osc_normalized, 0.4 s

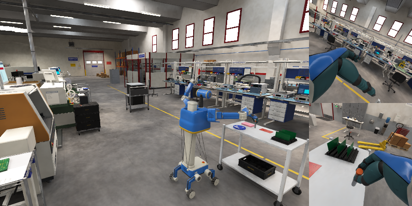R 674 -441 1011, 44 -7 -90, -16 -99 0, 12, tips 15 32 124, 21 58 125, 4 59 125. L 530 412 1476, 69 -63 -35, -70 -70 -14, 96, tips 15 12 123, 21 -106 124, 4 -106 125. Base. Camera -1611 -1599 1805, 48 84 -23, 87 -50 -1

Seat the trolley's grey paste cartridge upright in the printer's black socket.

[-0.391, 0.083, 0.210, -0.001, -0.001, 0.091, 1.00, 0.006, 0.007, 0.000, 0.000, 0.000, 0.000, 0.000, 0.000, 0.000, -0.001, -0.002, 0.001, 0.000, 0.000, 0.000, -1.00, 0.000, 0.000, 0.000, 0.000, 0.000, 0.000, 0.000, 0.000, 0.000, 0.000, 0.000, 0.000]
